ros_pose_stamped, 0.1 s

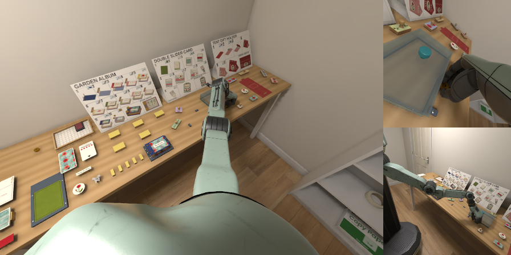R 851 251 19, 0 0 -100, 93 -37 -1, 16, tips 19 37 149, 31 73 150, 8 71 149, -13 48 73. Base. Head 33 52. Camera 93 41 727, 52 34 -79, 54 -84 0
pose: {position: {x: 0.8507, y: 0.2512, z: 0.0191}, orientation: {x: -0.829, y: -0.559, z: 0.000, w: 0.003}}
gripper: {position: 0.0157}
thumb: {thumb_x: 0.0192, thumb_y: 0.0370, thumb_z: 0.1486}
index: {index_x: 0.0306, index_y: 0.0726, index_z: 0.1503}
middle: {middle_x: 0.0083, middle_y: 0.0711, middle_z: 0.1493}
ring: {ring_x: -0.0134, ring_y: 0.0482, ring_z: 0.0734}
base: {forward: 0.0000, left: 0.0000, turn_left: 0.000}
head: {pan: 0.576, tilt: 0.906}

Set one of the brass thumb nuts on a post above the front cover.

pose: {position: {x: 0.8510, y: 0.2512, z: 0.0182}, orientation: {x: -0.829, y: -0.559, z: 0.000, w: 0.002}}
gripper: {position: 0.0009}
thumb: {thumb_x: 0.0205, thumb_y: 0.0470, thumb_z: 0.1461}
index: {index_x: 0.0297, index_y: 0.0669, index_z: 0.1489}
middle: {middle_x: 0.0081, middle_y: 0.0673, middle_z: 0.1477}
ring: {ring_x: -0.0134, ring_y: 0.0494, ring_z: 0.0712}
base: {forward: 0.0001, left: 0.0000, turn_left: 0.000}
